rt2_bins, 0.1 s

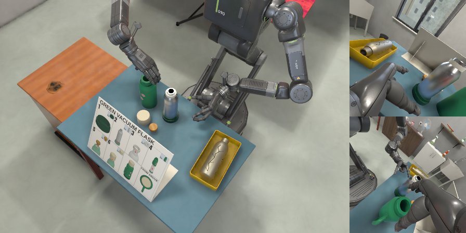R 462 -156 960, -4 0 -100, -13 99 1, 96, tips 15 -12 123, 21 104 125, 4 106 125, -13 106 122, -28 103 103. L 397 70 815, 59 -72 -35, -77 -64 0, 96, tips 15 13 123, 24 -102 126, 6 -106 125, -10 -40 67, -21 -39 59. Base. Camera 1032 419 1926, -42 -30 -86, -62 79 2

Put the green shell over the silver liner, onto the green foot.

0 128 128 119 128 128 128 0 128 128 128 128 128 128 128 128 128 128 128 128 128 128 128 128 128 128 128 128 128 0 128 128 128 128 128 128 128 128 128 128 128 128 128 128 128 128 128 128
